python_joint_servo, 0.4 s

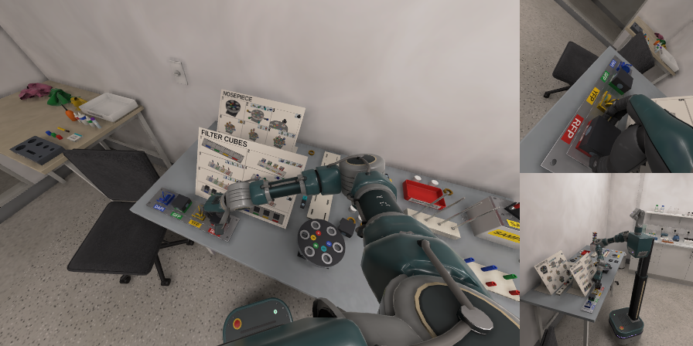R joints 64 32 -99 107 39 -44 37, 450 61 47, 0 0 -100, 58 81 0, 56, tips 15 10 125, 23 81 126, 5 81 126, -10 43 56, -22 42 51. Torso joints 826. Base. Head -14 51. Camera 128 -21 682, 61 -15 -78, -24 -97 0
arm.servo_j([1.117, 0.562, -1.729, 1.860, 0.684, -0.763, 0.648])
arm.gripper.move(0.056)
arm.move_thumb(0.015, 0.010, 0.125)
arm.move_index(0.023, 0.081, 0.126)
arm.move_middle(0.005, 0.081, 0.126)
arm.move_ring(-0.010, 0.043, 0.056)
arm.move_little(-0.022, 0.042, 0.051)
torso.move(0.826)
base.move(0.000, 0.000, 0.000)
head.move(-0.244, 0.890)

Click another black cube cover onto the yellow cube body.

arm.servo_j([1.125, 0.564, -1.726, 1.870, 0.692, -0.770, 0.648])
arm.gripper.move(0.066)
arm.move_thumb(0.015, 0.006, 0.125)
arm.move_index(0.023, 0.088, 0.125)
arm.move_middle(0.006, 0.087, 0.126)
arm.move_ring(-0.010, 0.040, 0.065)
arm.move_little(-0.021, 0.039, 0.056)
